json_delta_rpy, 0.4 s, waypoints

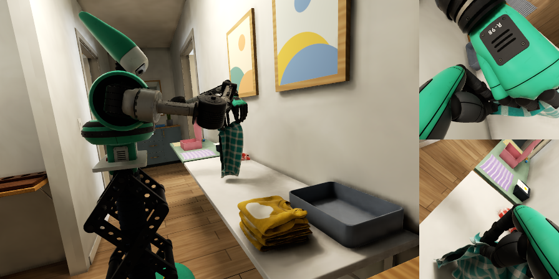R 462 72 290, 0 -1 -100, -4 100 -1, 0, tips 15 36 124, 21 51 126, 9 51 127, -13 47 122, -27 49 109. L 556 68 317, 1 0 -100, -6 100 0, 0, tips 16 -42 125, 22 -53 126, 4 -48 125, -12 -47 122, -27 -49 110. Base. Camera 102 -948 408, 27 95 -16, 95 -29 -9

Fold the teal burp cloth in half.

{"right": {"position": {"x": -0.3, "y": 44.4, "z": 13.4}, "rotation": {"roll": 0.1, "pitch": -0.2, "yaw": 0.0}, "thumb": {"thumb_x": 5.3, "thumb_y": 39.2, "thumb_z": -21.3}, "index": {"index_x": -2.4, "index_y": -22.5, "index_z": -10.9}, "middle": {"middle_x": -3.5, "middle_y": -12.6, "middle_z": -7.1}, "ring": {"ring_x": 0.0, "ring_y": 0.9, "ring_z": 0.0}, "little": {"little_x": 0.0, "little_y": 0.9, "little_z": 0.0}}, "left": {"position": {"x": -0.2, "y": 47.0, "z": 11.7}, "rotation": {"roll": 0.1, "pitch": 0.2, "yaw": -0.1}, "thumb": {"thumb_x": 4.7, "thumb_y": -38.4, "thumb_z": -22.1}, "index": {"index_x": -3.2, "index_y": 24.9, "index_z": -12.2}, "middle": {"middle_x": 0.6, "middle_y": 11.3, "middle_z": -6.4}, "ring": {"ring_x": 0.0, "ring_y": -0.9, "ring_z": 0.0}, "little": {"little_x": -0.4, "little_y": -0.4, "little_z": 0.0}}, "base": {"forward": 0.0, "left": -0.1, "turn_left": 0.0}}
